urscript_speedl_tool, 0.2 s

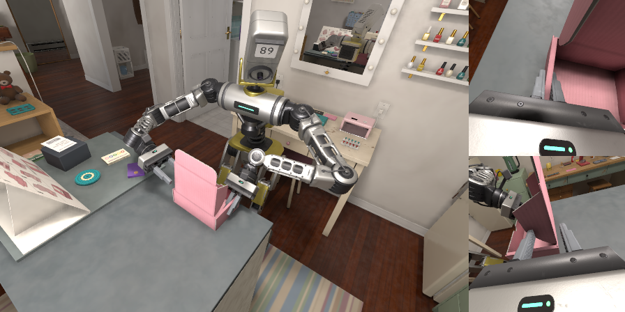R -163 545 598, 77 34 -54, -57 -1 -82, 50. L 25 632 531, -44 66 -60, -81 -2 58, 9. Base. Camera 670, 4 60 80, 100 -7 0

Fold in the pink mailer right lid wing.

speedl(in_tool([0.050, 0.064, 0.100, -0.07, 0.30, 0.05]), a=5) # right
rq_move(139) # right
speedl(in_tool([0.000, 0.000, 0.000, 0.00, 0.00, 0.00]), a=5) # left
rq_move(255) # left
set_base([0.000, 0.000, 0.00])
